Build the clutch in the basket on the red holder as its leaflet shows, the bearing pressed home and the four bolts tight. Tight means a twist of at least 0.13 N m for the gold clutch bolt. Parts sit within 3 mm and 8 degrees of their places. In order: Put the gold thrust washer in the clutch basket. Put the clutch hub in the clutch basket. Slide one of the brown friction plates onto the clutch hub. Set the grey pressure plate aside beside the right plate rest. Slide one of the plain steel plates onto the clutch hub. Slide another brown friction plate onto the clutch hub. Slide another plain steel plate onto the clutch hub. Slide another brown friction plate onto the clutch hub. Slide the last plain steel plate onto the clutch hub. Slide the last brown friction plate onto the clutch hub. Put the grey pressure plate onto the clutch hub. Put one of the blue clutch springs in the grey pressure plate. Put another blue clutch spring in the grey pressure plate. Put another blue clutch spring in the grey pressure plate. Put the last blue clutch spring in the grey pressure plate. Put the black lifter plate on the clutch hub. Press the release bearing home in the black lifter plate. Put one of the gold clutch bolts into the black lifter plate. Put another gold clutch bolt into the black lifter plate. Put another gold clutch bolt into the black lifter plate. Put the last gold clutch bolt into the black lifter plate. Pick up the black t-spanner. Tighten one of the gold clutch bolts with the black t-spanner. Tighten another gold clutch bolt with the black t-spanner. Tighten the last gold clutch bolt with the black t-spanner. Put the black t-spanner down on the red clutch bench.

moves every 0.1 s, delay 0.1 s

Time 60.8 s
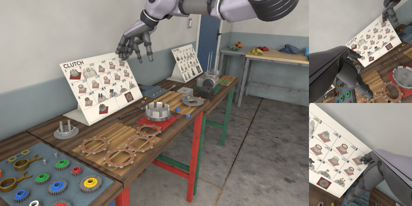C523 R471562552500600500415500553096t515488623i526605624m505606625r484606622l460602603e559466550 L486538456500600500585500447096t515512623i526395624m505394625r484394622l460398603e568488389

hold
R504503504501500498500 L500500502500501500500
R511508511503501495500 L500501504500503500500
R518511518505501492500 L500502507500505499500
R521512521506501491500 L500502508500506499500
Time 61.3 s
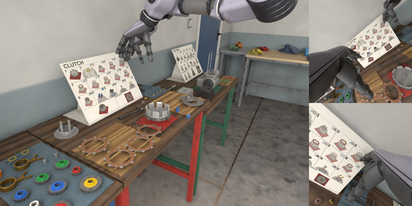C523 R474564556505600503416503554096t515488623i526605624m505606625r484606622l460602603e559467550 L486538458500600500583500444096t515512623i526395624m505394625r484394622l460398603e568488390

R522511525507502491500 L500502511500508499500
R524510527507502490500 L500502512499509499500
R524508530508502489500 L500502514499510500500
R523505532508503488500 L500503514500510500500
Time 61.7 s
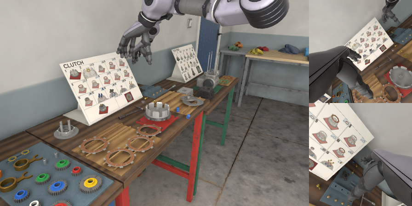C523 R484569567519597512418509557096t515488623i526605624m505606625r484606622l460602603e560467553 L486539462501600499576498435096t515512623i526395624m505394625r484394622l460398603e566492394

R525503533509503488500 L500504514500510499500
R525500536509503488500 L499503514500510499500
R523494539510504488500 L500502514499510499500
R524491539510505488500 L500503514499510499500
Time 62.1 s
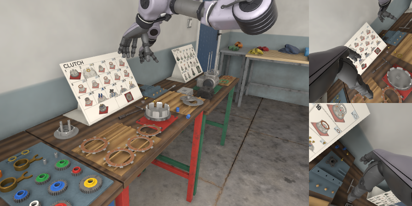C523 R495569583537590523423515562096t515488623i526605624m505606625r484606622l460602603e561469557 L486540468502600499565498424096t515512623i526395624m505394625r484394622l460398603e565497401

R523487542511505489500 L500503515500511499500
R520482544511505489500 L499503515500511499500
R518477542511506489500 L500503513499510499500
R518473542511507490500 L500503514499510499500
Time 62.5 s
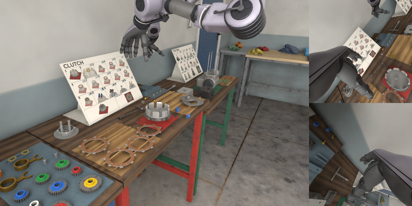C523 R505563601553578533431517570096t515488623i526605624m505606625r484606622l460602603e562468562 L486542474503600497551496414096t515512623i526395624m505394625r484394622l460398603e563501409

R516468543512507491500 L500503515499510499500
R515464544512508492500 L499503515499510499500
R513462540511508493500 L500503514499510499500
R513459539511509493500 L500503514499511499500
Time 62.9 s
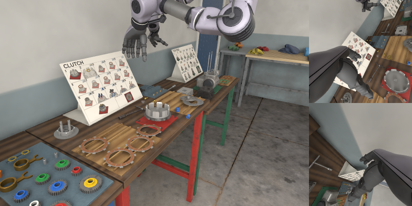C523 R513548620566565538442512580096t515488623i526605624m505606625r484606622l460602603e562465567 L486543481504600495538494408096t515512623i526395624m505394625r484394622l460398603e560504418

R511456536511509494500 L500503515500511500500
R511454534510510495500 L500503514499510500500
R510452532509510496500 L500502514499510499500
R510453529509510496500 L500503514499510499500
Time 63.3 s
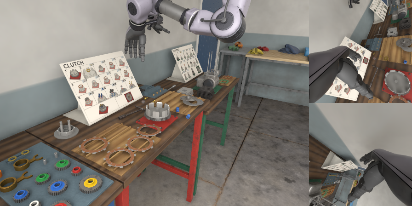C523 R518528635576553537455503589096t515488623i526605624m505606625r484606622l460602603e562460572 L486545487504600493522493403096t515512623i526395624m505394625r484394622l460398603e558507427

R509453525509510497500e499485509 L500503513499509500500
R510454522508510498500e498482510 L500503513499509500500
R509454520508509499500e496479511 L500502511499508499500
R508458517507509500500e500483508 L500501510499507500500
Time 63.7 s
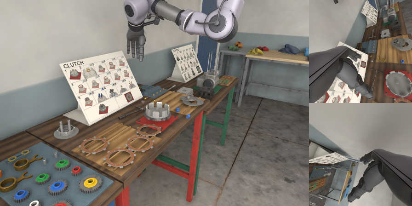C523 R522508646583547531468493595096t515488623i526605624m505606625r484606622l460602603e561454577 L486546493503600492508491401096t515512623i526395624m505394625r484394622l460398603e555508436

R508461514506508500500e497482509 L501502508500506500500
R508465513505508500500e500484507 L500502507500505500500
R505475508504505500500e500490505 L499501504500503500500
R503490503502502500500 L500500502
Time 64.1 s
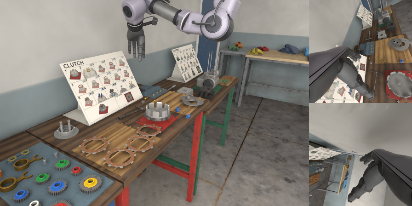C523 R525492652586545525479484597096t515488623i526605624m505606625r484606622l460602603e560446581 L486547496503600491500491400096t515512623i526395624m505394625r484394622l460398603e553508442

hold
hold
hold
R500502500 L500502500
R500506500e500509499 L500506500e499506501
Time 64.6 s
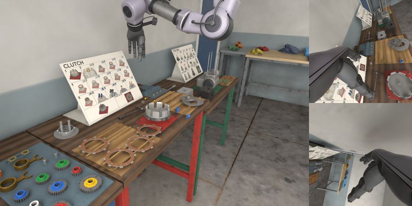C523 R526490652586545525480484597096t515488623i526605624m505606625r484606622l460602603e560445582 L486546496503600491500491400096t515512623i526395624m505394625r484394622l460398603e553508442

R500512500e500514500 L500512500e499513501
R500517500e500519500 L500517500e499519501
R500522500e501525499 L500522500e500521501
R500526499e502530499 L501526500e501521501
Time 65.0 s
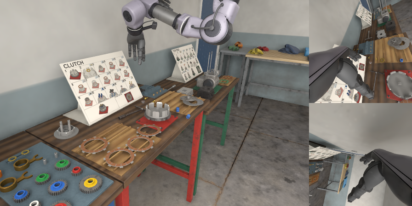C523 R526495652586545525480484597096t515488623i526605624m505606625r484606622l460602603e560451582 L486552496503600491500491400096t515512623i526395624m505394625r484394622l460398603e553513443

R500526499e501528499 L501526499e501521501
R499522500e500522500 L500522499e500521500
R499522501e500522500 L499521500500500500500e499522501
R500522501e500522500 L500522500e499522501
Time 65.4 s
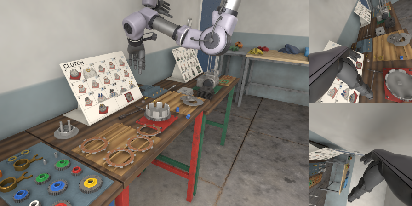C523 R526506652586545525480484597096t515488623i526605624m505606625r484606622l460602603e561462581 L486562496503600491500491400096t515512623i526395624m505394625r484394622l460398603e554522443

R500522500e500522500 L500522500e500522501
R499523500e500523500 L500523500e500522501
R499522500e500522500 L500522500e500522501
R500523500e500523500 L500523500e500522501
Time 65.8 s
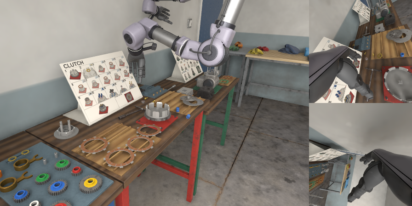C523 R526516652586545526480484597096t515488623i526605624m505606625r484606622l460602603e561472581 L486572496503600491499491400096t515512623i526395624m505394625r484394622l460398603e553532443

R500523500e500523500 L500523500e500522501
R500522500e500522500 L500521500e500522500
R499523501e500523500 L500522500e500522501
R499522501e500522500 L500522500e500522500
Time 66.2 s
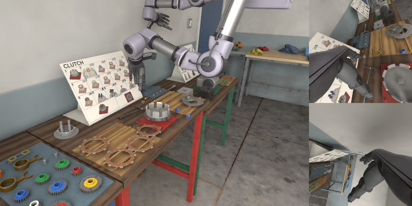C523 R526526652586545525480484597096t515488623i526605624m505606625r484606622l460602603e561482581 L486582496503600491499491400096t515512623i526395624m505394625r484394622l460398603e553542443

R500520500e499519501 L500521500e499522500
R500515500e498511502 L500515500e499521500
R500510500e498507501 L500510500e499514500
R500504500e500504500 Le499506500
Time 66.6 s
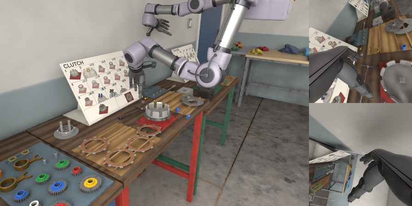C523 R526534652586545525480484597096t515488623i526605624m505606625r484606622l460602603e560489581 L486590496503600491500491400096t515512623i526395624m505394625r484394622l460398603e553552443

R500501500e499501501
Re499501500
L500501500
hold
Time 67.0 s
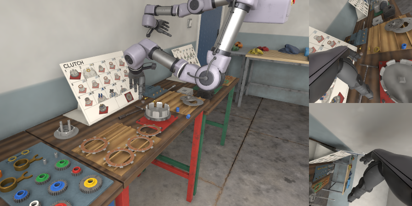C523 R526535652586545525480484597096t515488623i526605624m505606625r484606622l460602603e560490582 L486591496503600491500491400096t515512623i526395624m505394625r484394622l460398603e553553443

hold
Lm500507500r500502500
Lm500533494r502520501l502508504
Lm500555473r504552487l508536505
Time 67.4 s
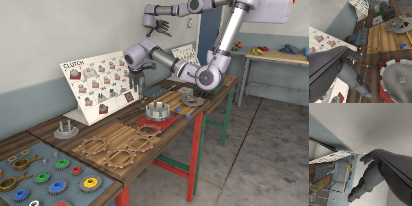C523 R526535652586545525480484597096t515488623i526605624m505606625r484606622l460602603e560490582 L486591496503600491499491400096t515512623i526395624m505399625r484396622l460398603e553553443

Li500501500m500550457r505561457l512560485
Lm500527461r503541447l510552457
Lr500513461l505526455
Lm500503492
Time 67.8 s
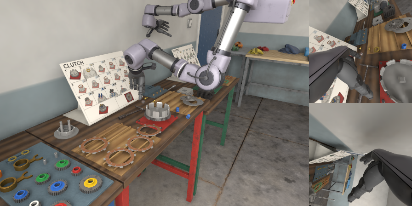C523 R526535652586545525480484597096t515488623i526605624m505606625r484606622l460602603e560490582 L486591496503600491500491400072t515512623i526396625m505456581r489460575l473463577e553553443

Lm500501495r500500495l500499491
L500500500t500499500i499506501m500500496l500499496
L500496500t500495501i499509501
L500493500t500492501i499511501
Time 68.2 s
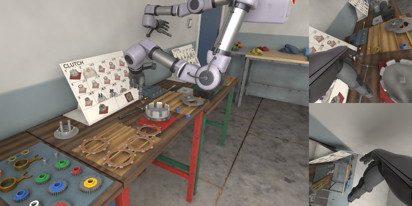C523 R526535652586545525480484597096t515488623i526605624m505606625r484606622l460602603e560490582 L486591496503600491499491400069t515511623i525399625m505457575r489460566l473462560e553553443

Lt500490501i499510499
L500498500t500490501i499510494
Lt500490496i499510489
L500500500t500489491i499510486
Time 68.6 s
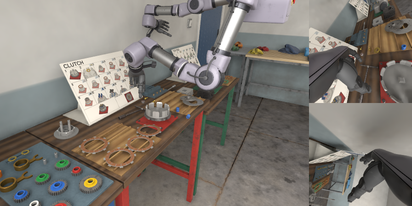C523 R526535652586545525480484597096t515488623i526605624m505606625r484606622l460602603e560490582 L486589496503600491499491400049t515499625i524415622m505457574r489460566l473462560e553553442

Lt500489486i500504493
Lt500490487i500504495 B499498498
Lt500496500i500505498m500500499r500500499 B494489488
Lt500503503i500500499m500499500r500499500 B485476472
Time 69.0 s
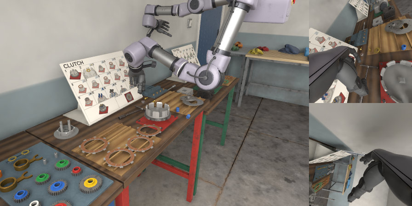C523 R527535653586545525481484597096t515488623i526605624m505606625r484606622l460602603e560490582 L486589497503600491499491400031t515485610i524423611m505457574r489460566l473462560e553553443

Lt500499498i500500499m500500501r500499500 B478465458
Lt501491496i500508498m500500499r500500499l500500499 B476462454
Lt500501499i500501500m500501500r500501500 B479467461
Lt500501498l500500501 B487479476
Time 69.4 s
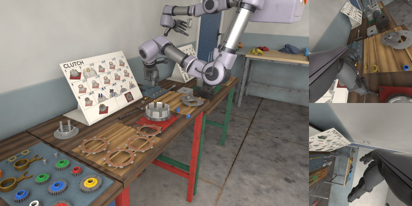C523 R563535670588544514492483598096t515488623i526605624m505606625r484606622l460602603e585490593 L505590520502600491487491401024t516481610i523428609m505456574r489460565l473462559e562553456

Lt500502498m500500501r500500501l500500501
hold
hold
hold
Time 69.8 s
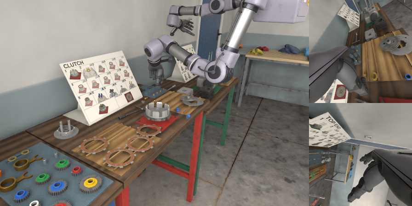C523 R571535672588545512495484599096t515488623i526605624m505606625r484606622l460602603e595490597 L508589523501600490484491402028t516483609i524424610m505457575r489460566l473462560e567553461

hold
hold
hold
hold
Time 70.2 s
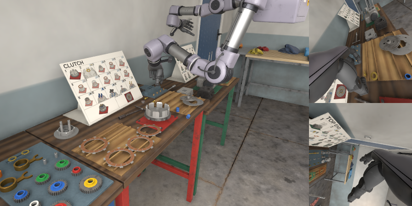C523 R571535672589545512495484599096t515488623i526605624m505606625r484606622l460602603e594490597 L508589524501600490484491402028t516483609i524424610m505457575r489460566l473462560e566553461

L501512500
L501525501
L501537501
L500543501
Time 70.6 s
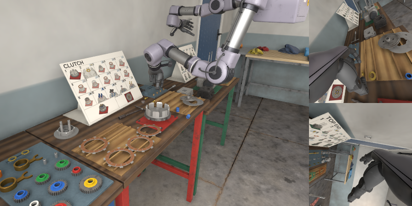C523 R571535672589545512495484599096t515488623i526605624m505606625r484606622l460602603e594490597 L509597524502600491484491402028t516483609i524424610m505457575r489460566l473462560e567553461

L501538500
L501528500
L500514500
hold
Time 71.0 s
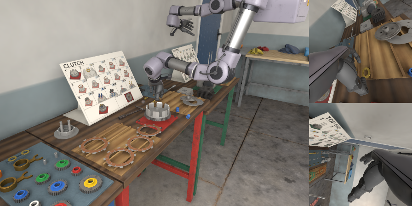C523 R571535672589545512495484599096t515488623i526605624m505606625r484606622l460602603e594490597 L509611524502600490484491402028t516483609i524424610m505457575r489460566l473462560e569554463

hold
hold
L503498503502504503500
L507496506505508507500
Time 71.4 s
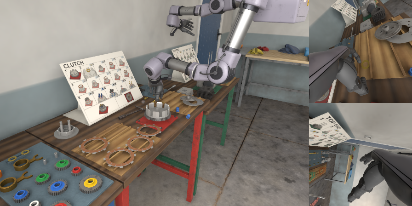C523 R571535672589545512495484599096t515488623i526605624m505606625r484606622l460602603e594489597 L509611524501600491484491402028t516483609i524424610m505457575r489460566l473462560e569554463

L511498510508513510500
L513502511510516512500
L510505509509513510500
L507507506506509506500
